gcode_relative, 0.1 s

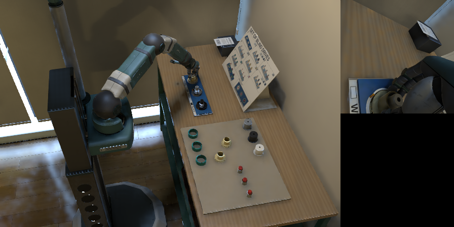R 550 503 50, 0 0 -100, 71 70 0, 27, tips 15 24 125, 24 66 126, 7 67 125. Base. Camera 120 -1072 1434, 13 68 -72, 98 -20 -1

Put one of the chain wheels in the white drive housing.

G91 G1 X0.0 Y0.1 Z3.6 A0.0 B0.0 C0.0 S33.1
M100 (thumb) 0.1 -2.6 0.2
M100 (index) -0.1 2.5 0.2
M100 (middle) 0.0 2.3 0.2
